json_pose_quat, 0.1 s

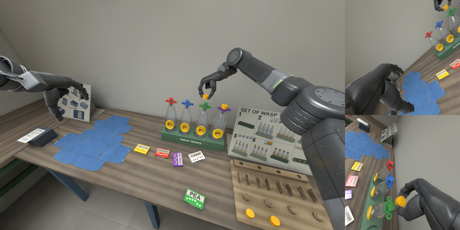R 669 -177 343, -1 0 -100, 70 72 0, 24, tips 16 28 124, 24 66 125, 7 67 125, -10 43 56, -22 42 51. L 418 327 435, 21 14 -97, -96 23 -18, 86, tips 15 4 124, 24 -97 125, 6 -97 126, -10 -40 66, -21 -39 60. Base. Head 0 36. Camera 85 2 646, 80 0 -59, 0 -100 0
{"right": {"position": [0.669, -0.177, 0.343], "rotation": [0.004, -0.377, -0.926, 0.000], "gripper": 0.024, "thumb": [0.016, 0.028, 0.124], "index": [0.024, 0.066, 0.125], "middle": [0.007, 0.067, 0.125], "ring": [-0.010, 0.043, 0.056], "little": [-0.022, 0.042, 0.051]}, "left": {"position": [0.418, 0.327, 0.435], "rotation": [0.128, -0.622, 0.772, -0.012], "gripper": 0.086, "thumb": [0.015, 0.004, 0.124], "index": [0.024, -0.097, 0.125], "middle": [0.006, -0.097, 0.126], "ring": [-0.010, -0.040, 0.066], "little": [-0.021, -0.039, 0.060]}, "base": [0.000, 0.000, 0.000], "head": [0.002, 0.627]}

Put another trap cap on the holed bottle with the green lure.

{"right": {"position": [0.669, -0.178, 0.342], "rotation": [0.001, -0.378, -0.926, -0.001], "gripper": 0.009, "thumb": [0.016, 0.038, 0.122], "index": [0.024, 0.063, 0.124], "middle": [0.006, 0.063, 0.123]}, "left": {"position": [0.435, 0.274, 0.415], "rotation": [0.184, -0.557, 0.809, -0.023], "index": [0.024, -0.098, 0.125], "little": [-0.021, -0.039, 0.059]}, "head": [0.004, 0.629]}
